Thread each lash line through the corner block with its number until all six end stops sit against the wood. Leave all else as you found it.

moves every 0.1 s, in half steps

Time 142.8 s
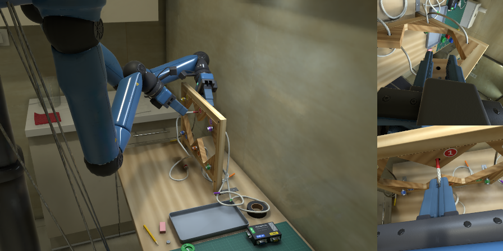C525 R500620533569568525536497407004e447619450 L522621542514555418521417448025e444598553

R507504504 L499502496
R509500503501500498500 L499504496
R509498503 L500504494501502503500
R509500503 L498504493
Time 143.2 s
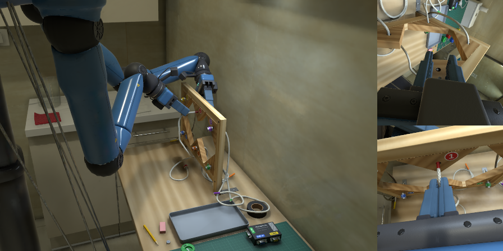C525 R502620534570566525536497407004e447619450 L522621541512556418521418447025e444598553

R511500504 L498502493500502500500
R511498504 L500504494500502500500
R509498503 L500504494
R509500503 L500502494502502501500
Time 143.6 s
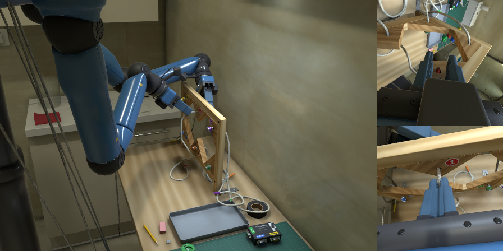C525 R504620535570566525536497407004e448619451 L522623540511556418521418447025e444598552

R509500503 L498502493
R509500503 L498502493500502500500
R509500503 L498504493500502500500
R511498504 L500504494
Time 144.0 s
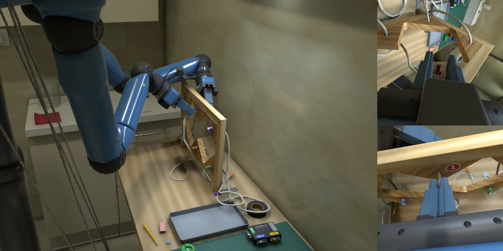C525 R507620536570566525536497407004e449618452 L522623538510557418520418446025e444598552

R511498504 L499504496502502501500
L499502497
R502500501
L500500500500500500475
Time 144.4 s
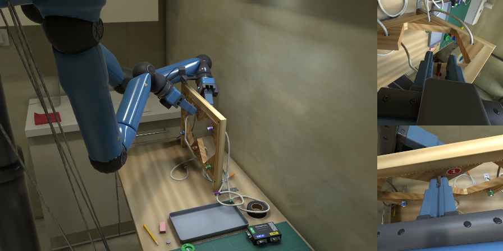C525 R508620536570566525536497407004e449618453 L522624538509557419520419445025e444598551

hold
hold
hold
hold
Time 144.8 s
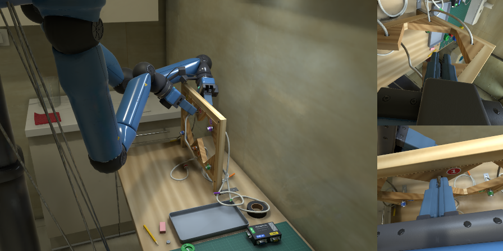C525 R508620536570566525536497407004e449618453 L522624538509557419520419445006e444598551

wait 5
L498500499
hold
hold
R500498500500500500515
hold
hold
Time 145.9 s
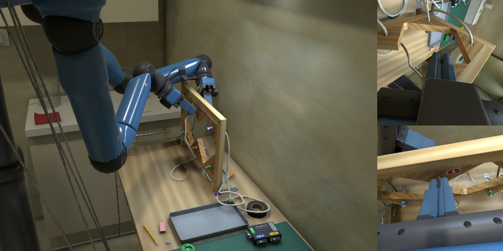C525 R508620536570566525536497407007e449618453 L522624538509557419520419445005e444598551

hold
hold
hold
R498498499 L499500502
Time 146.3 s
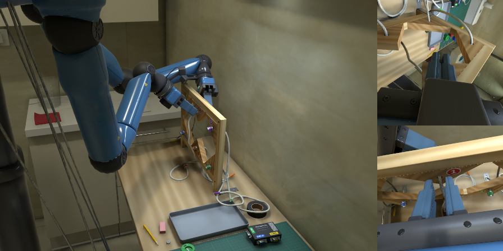C525 R508620536570566525536497407019e449618453 L522624538509557419520419445005e444598551

R494492498 L503500503
R485480495 L511500506
R468458487502500501500 L522500509
R458448473511498504500 L529498514
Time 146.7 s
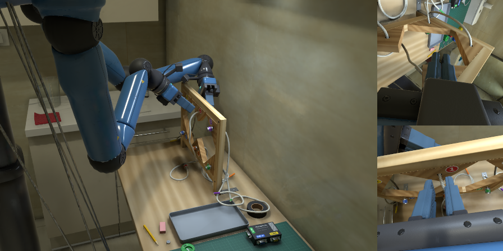C525 R504615535570566526536498407019e448618453 L524624539509557418520419445005e447596552

R462466449537492508500 L527492522
R469486429559486513500 L518486527501498498500
R477500417566488516500 L510482533501494496500
R484512415567492520500 L501484542499492496500
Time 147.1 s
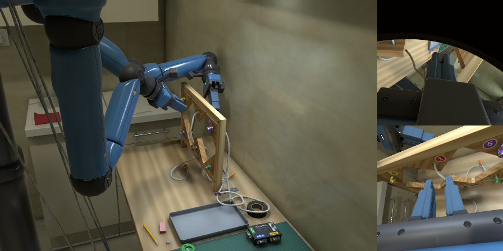C525 R498611521561558554541535416019e442621425 L528622545511557419520419446005e450590556

R489520414566498522500 L490488554497492497500
R487520413563506525500 L483494564496492499500
R484518415559512526500 L477500568496492501500
R487512420549516523500 L474504565495492503500
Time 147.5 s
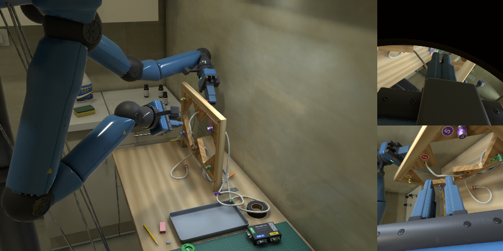C525 R495615502554537575528576442019e417609394 L525620558517555418522417449005e448589562

R489510427541520522500 L475506563497492503500
R492510434534520520500 L470510570496490505500
R494508448527518513500 L461514590493488508500
R497504465518514508500 L452518606492484512500
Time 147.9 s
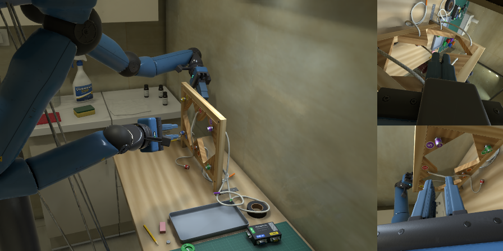C525 R493617487561525575509592462019e398597390 L518622574522552417529416455005e444586571

R498502487507506504500 L443518614495482515500
L436516616499480516500
R499500502 L433516613501474515500
L430516609503468516500
